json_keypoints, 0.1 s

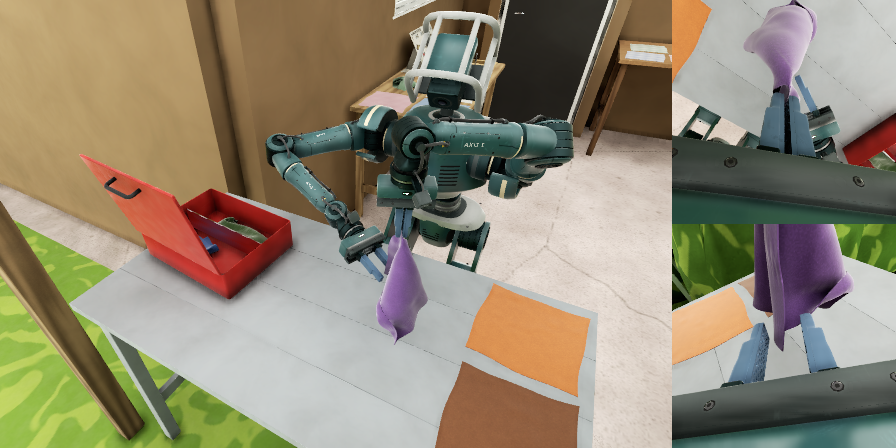R 480 50 161, 35 89 -28, 93 -37 1, 32. L 510 93 328, 0 -1 -100, 47 -88 1, 2. Base. Camera 1115 339 833, -66 -45 -60, -55 84 -2
{"right": {"points": [437.9, -57.0, 194.6, 456.1, 59.8, 161.2, 504.9, 40.5, 161.5]}, "left": {"points": [509.9, 94.5, 448.3, 515.4, 83.0, 328.5, 504.8, 102.9, 328.2]}, "base": [0.0, 0.0, 0.000]}

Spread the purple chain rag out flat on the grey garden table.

{"right": {"points": [437.5, -53.0, 193.7, 461.6, 61.4, 160.3, 498.5, 46.8, 160.4]}, "left": {"points": [509.9, 94.6, 448.4, 515.6, 82.9, 328.6, 504.7, 103.2, 328.3]}, "base": [0.0, -0.2, 0.000]}
